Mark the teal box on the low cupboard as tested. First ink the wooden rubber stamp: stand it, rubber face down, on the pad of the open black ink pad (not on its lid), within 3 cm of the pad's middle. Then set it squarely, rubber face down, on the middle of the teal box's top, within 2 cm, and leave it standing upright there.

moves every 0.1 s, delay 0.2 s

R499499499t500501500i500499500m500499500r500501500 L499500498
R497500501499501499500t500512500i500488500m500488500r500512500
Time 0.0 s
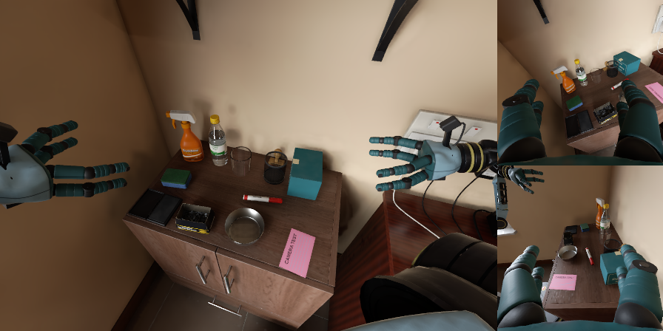C546 R573589336409533525530513594112t519434631i519566631m481566631r481434631e602601256 L431568320543537582580526447112t519566631i519434631m481434631r481566631e410610230

R493502506498504498500
R486505513496508497500t500511500i500489500m500489500r500511500 L500499499
R479509521494513495500t500511499i500490499m500490499r500510499
R474511526493516493500t500511500i500489500m500489500r500511500
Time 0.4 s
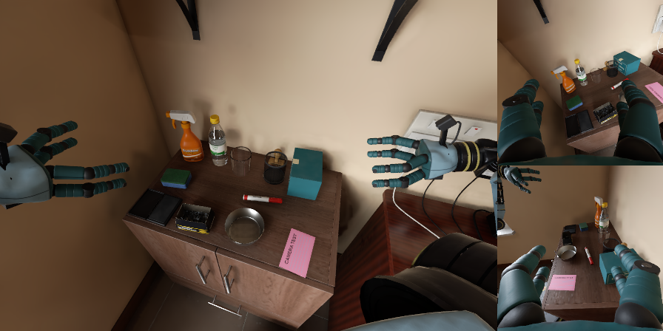C546 R571590339411535528534515593092t519446631i519555632m481555632r481445632e602601256 L431569320543537582580526447112t519566631i519434631m481434631r481566631e410610229

R472512528492518492500t500511500i500489500m500489500r500511500
R472511527491519492500t500511500i500489500m500489500r500511500
R473510526491520493500t500505500i500490500m500490500r500509500
R473510525491520493500t500505500i500496500m500496500r500504500
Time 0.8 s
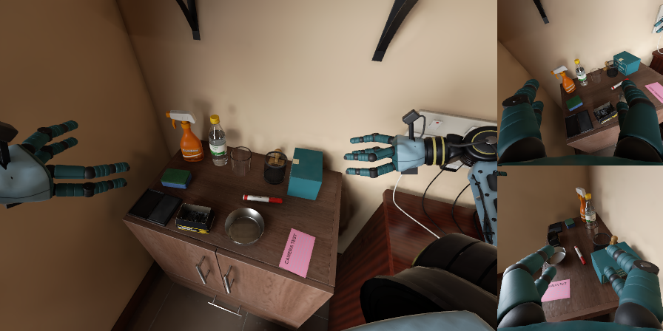C546 R562595349421546540554520582067t519459631i519543631m481543631r481457631e603600257 L431568320543537582580526447112t519566631i519434631m481434631r481566631e410610230

R474509525491520492500t500501500
R474509525491519492500t500510498i500487498m500487498r500513498
R475509525492519492500t500501500i500499500m500499500r500501500
R475509524492519492500t500509499i500486498m500486498r500514498
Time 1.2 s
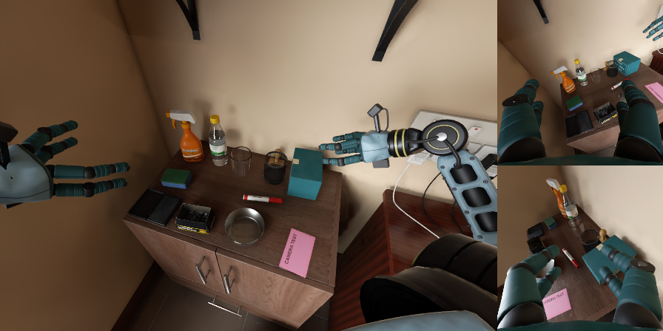C546 R552600360439560551575523562050t519467630i519533631m481533631r481466631e606595263 L431568320543537582580526447112t519566631i519434631m481434631r481566631e410610230

R475509524491519492500t500496500i500504500m500504500r500496500
R474509524491519492500t500496500
R474509525491519492500
R477508523492518493500
